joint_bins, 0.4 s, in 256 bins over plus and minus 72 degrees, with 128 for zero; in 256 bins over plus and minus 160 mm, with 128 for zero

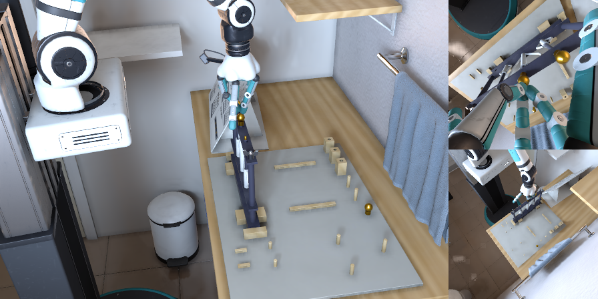R joints -11 15 130 0 35 17, 446 78 1035, 0 0 -100, 100 -10 0, 0, tips 0 -4 147, 108 -35 134, 7 6 148, -5 5 151, -107 -35 134. Torso joints 800. Camera 198 -990 1635, 15 82 -55, 97 -22 -6

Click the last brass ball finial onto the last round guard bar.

132 129 122 128 133 124 39 128 108 131 131 127 125 140 145 131 113 148 131 122 126 123 128
